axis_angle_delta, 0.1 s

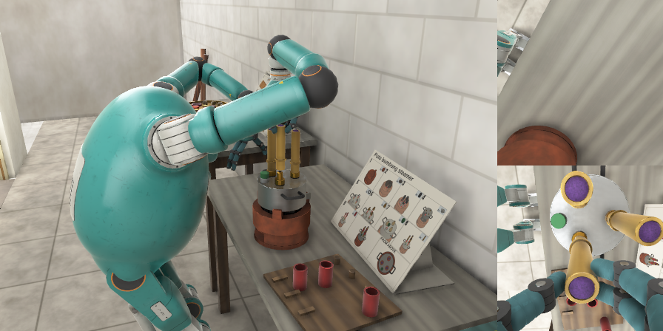R 379 -30 396, 0 0 -100, 100 0 0, 19, tips 0 -19 145, 12 17 146, -12 17 146. L 363 245 191, 0 2 -100, 87 50 1, 126, tips 0 95 132, 12 -93 134, -12 -93 134. Base. Camera -86 -1190 769, 28 89 -37, 95 -31 -2

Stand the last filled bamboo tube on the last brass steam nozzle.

right position: -0.2 -0.1 -0.3; rotation: 1.00 0.08 0.00 0.5; gripper: 0.4; thumb: 0.0 1.0 -0.4; index: 0.0 -0.9 -0.4; middle: 0.0 -0.6 -0.2
left position: 0.0 0.0 0.0; thumb: 0.0 0.1 -0.1; index: 0.0 -0.1 0.0; middle: 0.0 -0.1 0.0
base: 0.0 0.0 0.0
